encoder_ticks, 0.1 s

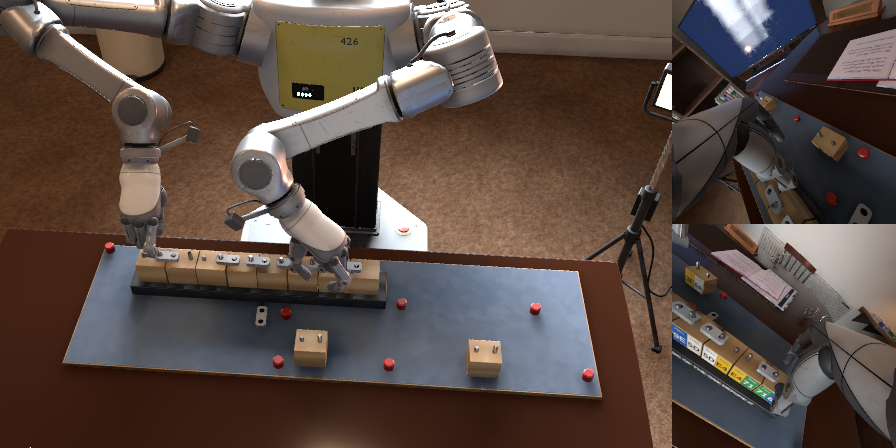R joints 102 89 -107 141 50 -56 86, 556 -272 108, 5 0 -100, 100 6 5, 19, tips 16 26 122, 18 74 124, 7 48 76, -11 43 68. L joints 115 29 -99 96 97 -100 151, 638 22 129, 0 1 -100, -38 -93 -1, 17, tips 16 -27 122, 18 -74 124, 7 -47 80, -11 -43 71. Torso joints 502. Base. Camera 1442 103 1116, -69 -5 -72, -7 100 1
3206,3061,831,3658,2619,1407,3021,19,16,26,122,18,74,124,7,48,76,-11,43,68,3351,2374,925,3142,3157,912,3768,17,16,-27,122,18,-74,124,7,-47,80,-11,-43,71,502,0,0,2048

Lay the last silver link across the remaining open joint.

3221,3152,822,3654,2697,1508,2819,16,16,28,122,18,73,124,7,47,79,-11,44,71,3366,2277,894,3068,3184,934,3780,17,16,-27,122,18,-74,124,7,-47,80,-11,-43,71,503,0,0,2048
